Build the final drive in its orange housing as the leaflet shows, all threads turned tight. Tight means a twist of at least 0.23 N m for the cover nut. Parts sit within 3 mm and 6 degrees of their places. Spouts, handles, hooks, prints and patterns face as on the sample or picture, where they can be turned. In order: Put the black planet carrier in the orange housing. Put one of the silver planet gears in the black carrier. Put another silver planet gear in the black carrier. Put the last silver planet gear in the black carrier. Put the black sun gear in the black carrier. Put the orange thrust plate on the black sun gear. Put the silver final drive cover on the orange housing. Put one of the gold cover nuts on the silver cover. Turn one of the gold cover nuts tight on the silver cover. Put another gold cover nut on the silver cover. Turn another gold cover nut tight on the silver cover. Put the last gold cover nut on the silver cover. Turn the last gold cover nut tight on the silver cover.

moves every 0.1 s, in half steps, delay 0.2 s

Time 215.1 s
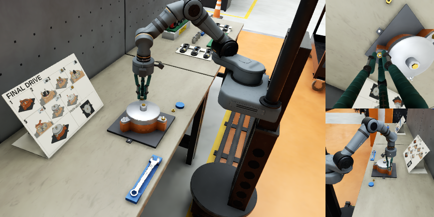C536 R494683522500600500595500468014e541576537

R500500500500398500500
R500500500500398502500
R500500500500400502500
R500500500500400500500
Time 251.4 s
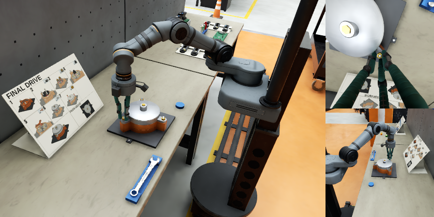C536 R476683480500600500565500424020e526591506

R500502500500396500500
R500500500500396500500
R500500500500396500500
R500500500500396500500
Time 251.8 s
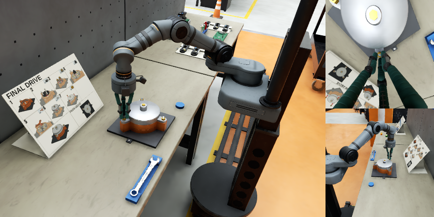C536 R476683480500600500599500490014e526590506

R500500500500396500500
R500500500500396500500e500504502
R500500500500396502500
R500500500500396502500
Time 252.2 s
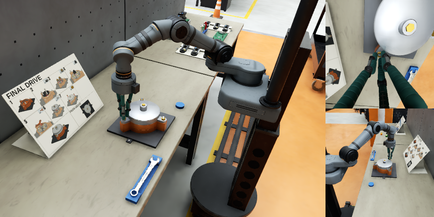C536 R476683480500600500577500563014e526590506

R500502500502404500500
R500510500502440500500
R500518500500478500500
hold
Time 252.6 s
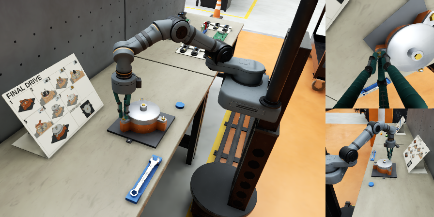C536 R476683480500600500516500599014e526591506

R500514502
hold
hold
R500514500500552498500
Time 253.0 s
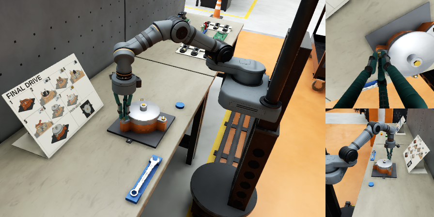C536 R476684480499600500511500599014e526591506

R500514500500600498500
R500514500500616498500e498512502
R500514502500620498500
R500514502500620498500
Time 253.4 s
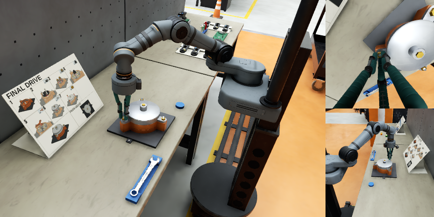C536 R476684480499600500555501584014e526591506

R500514502500620498500
R500514502500620498500
R500514502500618498500
R500514502499620496500
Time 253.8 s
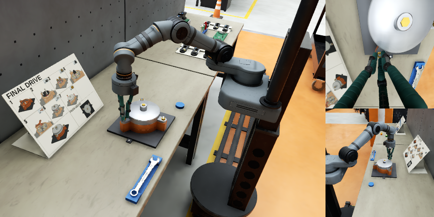C536 R476684480499600500599501510014e526591506

R500514502499620496500
R502514502500620498500e499512504
R502514500500618498500
R502514500500620498500
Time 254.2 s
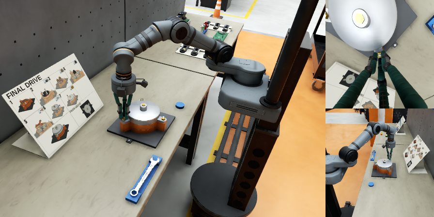C536 R476684480500600500571500430014e526592507

R502514500500620498500
R502514500500618498500
R502514500500618498500
R502514500500620498500
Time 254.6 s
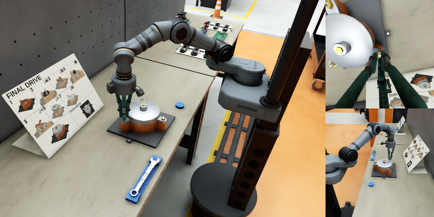C536 R476684480499600500490500400014e526592507

R502514500500620498500
R500514500500620498500
R500514500500620498500e496514501
R500514500500620498500e498512502
